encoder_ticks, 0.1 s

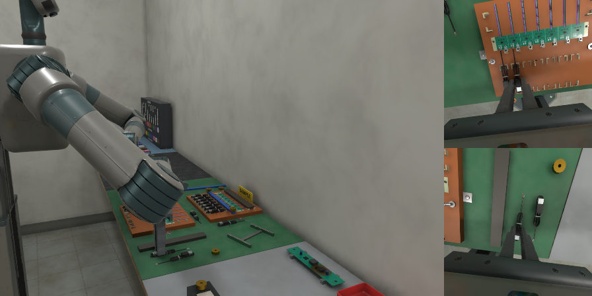R joints 46 53 -86 132 -131 85 77, 361 -238 21, 0 0 -100, 5 -100 0, 14. L joints 59 32 -104 134 -131 89 108, 328 110 36, 1 0 -100, 3 -100 0, 18. Torso joints 814. Base. Camera 153 -1203 565, 38 90 -22, 92 -39 1
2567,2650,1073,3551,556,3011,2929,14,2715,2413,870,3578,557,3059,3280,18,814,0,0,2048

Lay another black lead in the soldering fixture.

2567,2651,1073,3553,557,3013,2929,0,2716,2413,870,3579,558,3059,3280,29,814,0,0,2048
